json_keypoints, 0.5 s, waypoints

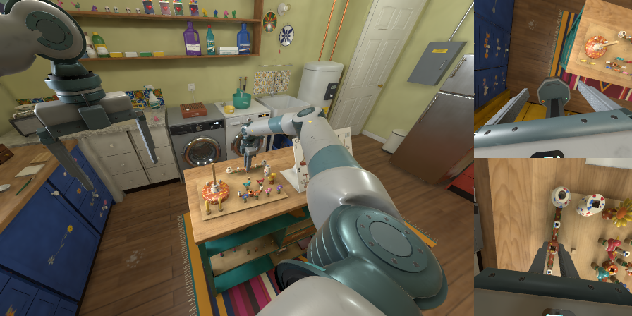R 630 -625 52, 0 0 -100, -90 43 0, 27. L 519 -63 430, 0 0 -100, 0 -100 0, 128. Camera 121 -63 677, 59 -55 -59, -68 -73 0
{"right": {"points": [629.1, -625.1, 171.7, 650.9, -635.3, 51.8, 608.4, -615.3, 51.5]}, "left": {"points": [519.6, -63.2, 549.5, 519.5, -137.0, 429.3, 519.3, 11.0, 429.7]}}

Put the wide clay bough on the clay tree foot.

{"right": {"points": [652.3, -525.6, 306.3, 669.4, -533.6, 186.4, 636.0, -517.9, 186.3]}, "left": {"points": [519.6, -63.0, 549.5, 519.5, -136.7, 429.4, 519.3, 11.3, 429.7]}}
